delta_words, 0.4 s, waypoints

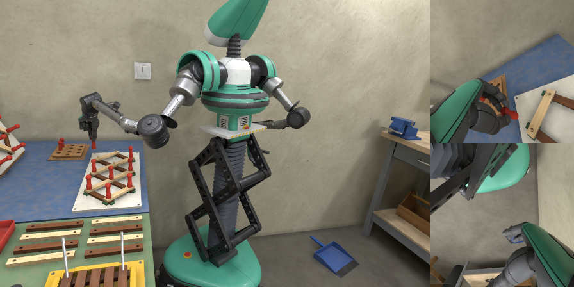R 323 575 1396, 79 28 -54, -18 96 24, 96, tips 15 -12 123, 21 106 124, 4 106 125, -13 107 122, -28 104 102. L -514 439 1171, -2 100 2, 50 3 -86, 11, tips 15 -35 125, 24 -61 125, 6 -61 126, -10 -43 56, -22 -42 51. Base. Camera 557, 3 34 94, 100 -9 0

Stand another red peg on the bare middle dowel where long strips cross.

R right 0t500500500i500500500m500500500r500500500 L right 88 down 3 near 55 close 11t501484495i499507498m500508497r500500500l501500500 B500500500
